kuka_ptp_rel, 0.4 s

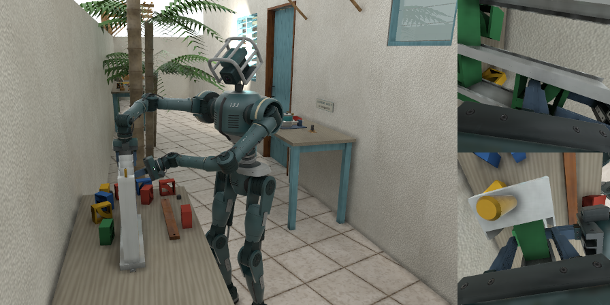R joints 99 31 -107 70 -80 82 157, 571 -215 331, -1 -2 -100, -86 51 -1, 64. L joints 55 -2 -85 75 -15 -48 -12, 561 -188 276, 83 -47 -31, 26 -17 95, 0. Torso joints 492. Base. Camera 1431 1316 865, -68 -68 -27, -70 71 0

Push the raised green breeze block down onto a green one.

R: PTP_REL {A1 5.79, A2 -0.26, A3 2.48, A4 -0.85, A5 2.72, A6 7.07, A7 -0.49}
L: PTP_REL {A1 -5.88, A2 -2.62, A3 -0.46, A4 -10.53, A5 -10.80, A6 7.04, A7 7.19}
